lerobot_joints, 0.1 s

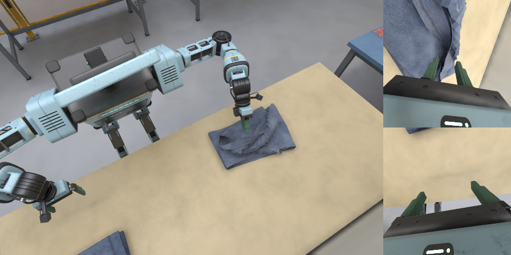R joints -28 107 74 124 107 -93 50, 401 -329 174, 0 6 -100, 2 -100 -6, 110. L joints -37 81 70 122 -99 60 -85, 463 467 115, 56 -12 -82, 77 -31 56, 40. Torso joints 354. Base. Camera 834 -3 1058, -46 23 -86, 50 87 -3
{"right_j1.pos": -28.4, "right_j2.pos": 107.3, "right_j3.pos": 73.6, "right_j4.pos": 124.3, "right_j5.pos": 106.9, "right_j6.pos": -92.8, "right_j7.pos": 50.2, "right_grip.pos": 100, "left_j1.pos": -36.6, "left_j2.pos": 80.9, "left_j3.pos": 70.1, "left_j4.pos": 121.9, "left_j5.pos": -99.3, "left_j6.pos": 60.1, "left_j7.pos": -85.1, "left_grip.pos": 37, "t1.pos": 354.4, "forward.pos": 0.0, "left.pos": 0.0, "turn_left.pos": 0.0}

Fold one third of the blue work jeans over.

{"right_j1.pos": -28.5, "right_j2.pos": 107.3, "right_j3.pos": 73.6, "right_j4.pos": 124.3, "right_j5.pos": 106.9, "right_j6.pos": -92.8, "right_j7.pos": 50.2, "right_grip.pos": 100, "left_j1.pos": -37.4, "left_j2.pos": 82.6, "left_j3.pos": 68.2, "left_j4.pos": 120.6, "left_j5.pos": -100.5, "left_j6.pos": 57.5, "left_j7.pos": -84.3, "left_grip.pos": 37, "t1.pos": 354.4, "forward.pos": 0.0, "left.pos": 0.1, "turn_left.pos": 0.0}
